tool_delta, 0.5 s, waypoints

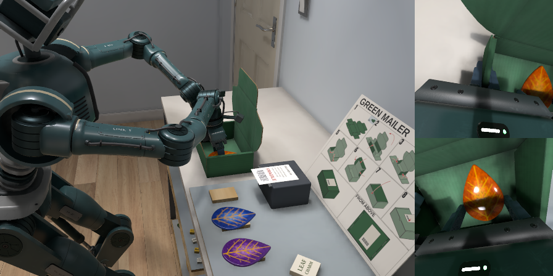R 38 673 1078, 17 99 3, 21 0 -98, 87. L 52 672 1225, 53 84 11, 20 0 -98, 9. Base. Camera 1479, 0 49 87, 100 0 0

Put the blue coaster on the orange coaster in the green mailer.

R501500504500500500510 L500500501500501500491 B500500500
